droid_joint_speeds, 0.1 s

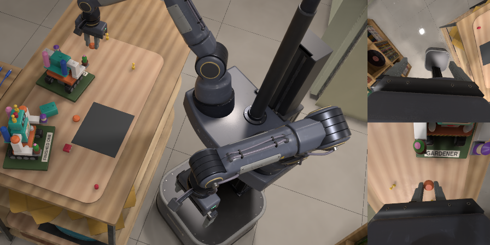R joints 47 25 -12 85 -7 54 -88, 311 -609 974, 0 0 -100, 56 -83 1, 27. L joints -13 20 0 79 -20 86 16, 475 198 1190, 0 0 -100, 0 -100 0, 110. Torso joints 579. Base. Camera 860 432 2237, -42 -36 -83, -79 60 13

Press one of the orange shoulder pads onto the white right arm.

[-0.47, -0.15, 0.00, -0.15, -0.16, 0.39, 0.61, 1.00, 0.00, 0.00, 0.00, 0.00, 0.00, 0.00, 0.00, 0.00, 0.000, 0.000, 0.000, 0.00]
